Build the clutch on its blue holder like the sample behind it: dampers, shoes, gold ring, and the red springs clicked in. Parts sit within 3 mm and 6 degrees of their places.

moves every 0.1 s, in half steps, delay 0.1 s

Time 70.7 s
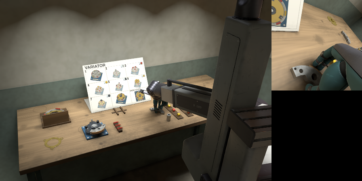C527 R540698579500600500553500585042t515519622i524576623m506575623r491531578l482532570e543644534

Rt500504500i500495500m500494500
Rt500504500i500496500m500494500
Rt500504500i500496500m500494500
Rt500505500i500495500m500499499
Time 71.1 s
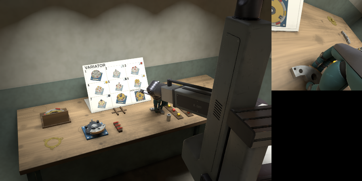C527 R540698579500600500553500585031t515523622i524570623m506569624r491531578l482532570e543644534

R501500503t500500499
Rt500506498i499498499m500494498
Rt501516495i499494499m500489497r500499497l501500498
Rt502526491i498489497m500485495r500499496l502499496
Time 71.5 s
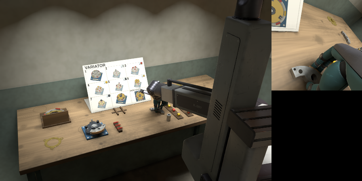C527 R540698580500600500553500585029t515523622i524568623m506567623r491531578l482532570e543644534

Rt503529489i498487497m499485494r500499496
R500496500m499485494r500499496l502499496
R496482499r500499496l501499496
R489468496t502528490r500499496l501499496
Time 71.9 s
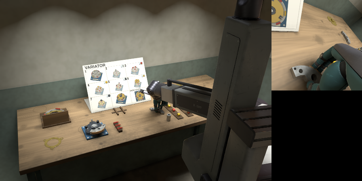C527 R540698579500600500553500585027t516525622i523567623m506567623r491530574l483531565e543643534

R464464482498496499500r500499496l501499496
R436464469498494499500r500499496l501500497
R416470461500494500500r500499496
R407478456500492500500r500499496l500501498
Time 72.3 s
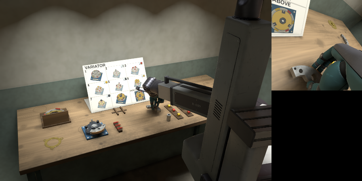C527 R530690574500600500551500586027t515525622i523567623m506567623r492528570l484530560e532637529

R405482455500492500500
R405484455499492502500r500500496l500501498
R405484455497492501500
R405482455497492501500
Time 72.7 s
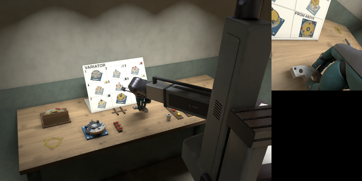C527 R508686564500600500546499589027t515525622i523567623m506567623r492528567l483531557e515634520

R405482455499492502500
R407484456499492502500r500501497
R405488455499492502500
R405490455500492500500
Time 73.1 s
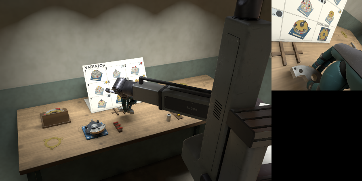C527 R486683553500600500540500592027t515525622i523567623m506567623r492528565l483531557e497631512

R403492455500492500500
R405496455497492501500
R407502456497492501500
R415506458499492502500
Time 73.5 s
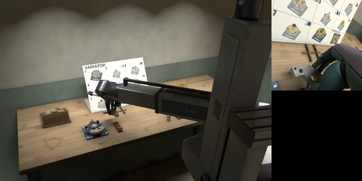C527 R464682543501600500535500594027t515525622i523567623m506567623r492529565l483531556e478631504

R432510468499494502500
R454510479499496502500
R478506491
R496502499
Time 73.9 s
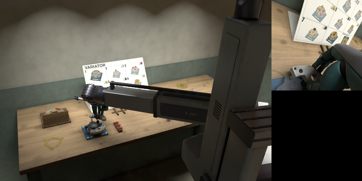C527 R450684536500600500531499595027t515525622i523567623m506567623r492529565l483531556e469633499

hold
hold
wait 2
R501496503
hold
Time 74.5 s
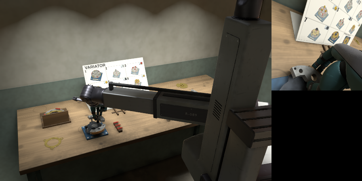C527 R450684536500600500531500595027t515525622i523567623m506567623r492529565l483531556e469633499

hold
hold
R504498501498498499500
R506500502498494499500
R506500502
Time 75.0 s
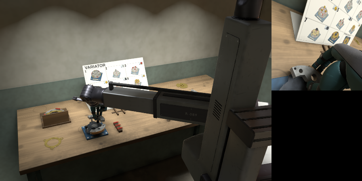C527 R451684536500600500530500595027t515525622i523567623m506567623r492529565l483531556e470633499

R504500501500498500500
R504500501t501527490i499488497
R502504501
R501506503
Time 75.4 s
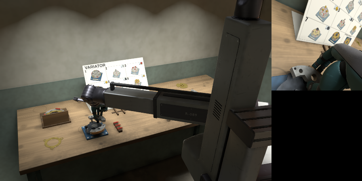C527 R451685536500600500528500596027t515525622i524567623m506567623r492529565l483531556e470633499

R501508503
R501508503
R502508501
R502508501
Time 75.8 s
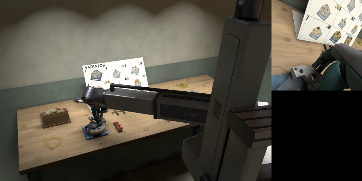C527 R451687536500600500528500596027t515525622i524567623m506567623r492529565l483531556e470635499

R501508503
hold
hold
hold
